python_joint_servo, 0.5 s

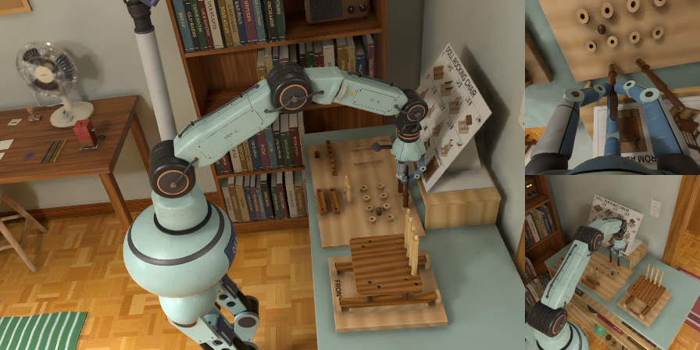R joints -12 54 61 0 61 -40, 636 136 143, -1 1 -100, 61 79 0, 7, tips 0 -11 147, 10 6 147, -11 6 146. Torso joints 320. Base. Camera 379 -1042 1165, -11 77 -63, 99 2 -15
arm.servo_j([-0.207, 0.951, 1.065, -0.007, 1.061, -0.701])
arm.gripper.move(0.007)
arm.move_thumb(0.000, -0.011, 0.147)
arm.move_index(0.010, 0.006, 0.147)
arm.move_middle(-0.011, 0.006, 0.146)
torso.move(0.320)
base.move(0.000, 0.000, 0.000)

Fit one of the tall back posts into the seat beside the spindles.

arm.servo_j([-0.203, 0.908, 1.053, -0.007, 1.117, -0.711])
arm.gripper.move(0.000)
arm.move_thumb(0.000, 0.002, 0.140)
arm.move_index(-0.006, -0.003, 0.136)
arm.move_middle(0.004, -0.002, 0.137)
